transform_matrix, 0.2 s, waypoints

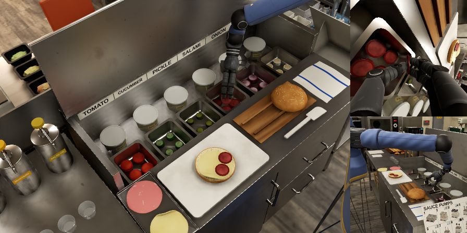R 687 -428 114, -11 67 -73, -13 72 68, 2, tips 0 -14 176, 15 11 178, -15 11 178. Base. Camera 379 702 1369, 30 -57 -77, -92 -39 -7
matrix: -0.986 -0.125 -0.114 0.687 -0.169 0.721 0.672 -0.428 -0.002 0.682 -0.732 0.114; gripper: 0.002; thumb: 0.000 -0.014 0.176; index: 0.015 0.011 0.178; middle: -0.015 0.011 0.178
base: 0.000 0.000 0.000

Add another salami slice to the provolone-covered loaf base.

matrix: -0.981 -0.139 -0.138 0.689 -0.196 0.713 0.674 -0.430 0.005 0.688 -0.726 0.163; gripper: 0.001; thumb: 0.000 -0.013 0.176; middle: -0.015 0.010 0.178
